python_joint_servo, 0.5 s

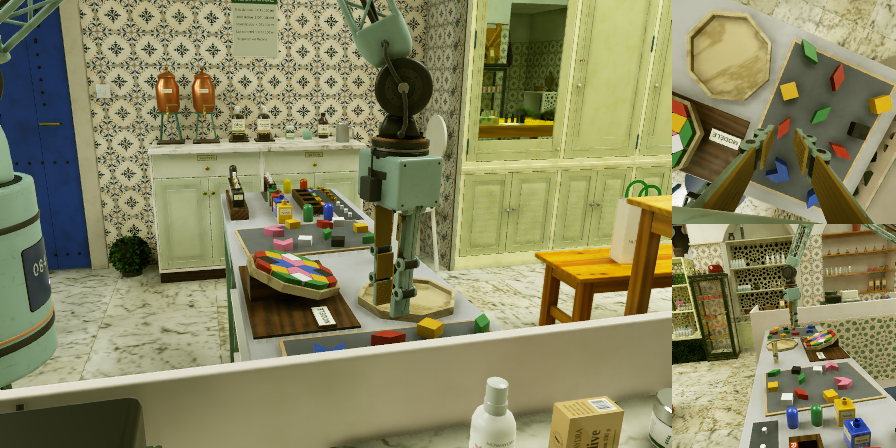R joints 21 49 105 0 27 -35, 740 -268 847, -2 1 -100, 24 -97 -1, 39. Torso joints 165. Camera 449 -1046 1204, 23 93 -27, 97 -24 1
arm.servo_j([0.361, 0.850, 1.836, 0.004, 0.475, -0.611])
arm.gripper.move(0.039)
torso.move(0.165)

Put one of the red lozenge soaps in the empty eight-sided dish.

arm.servo_j([0.360, 0.857, 1.850, -0.003, 0.434, -0.602])
